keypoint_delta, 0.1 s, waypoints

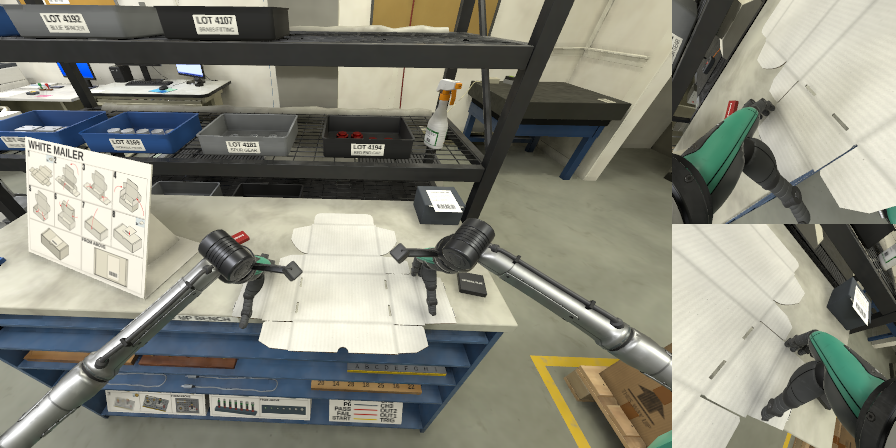R 203 486 368, 6 99 -16, -1 16 99, 96, tips 15 -12 123, 21 106 124, 5 106 125, -13 107 122, -28 104 102. L -171 499 352, -15 98 -15, -8 -17 -98, 96, tips 15 37 106, 21 -131 106, 4 -130 108, -13 -131 105, -30 -124 85. Base. Head -8 36. Camera 709, 0 63 78, 100 -1 0

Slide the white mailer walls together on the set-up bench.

R499501477500500499500501499t500500500i500499500m499497501r500500500 L499499478500501501500500501t499500501i500502501m500500500l500499499 B500500500 E498499
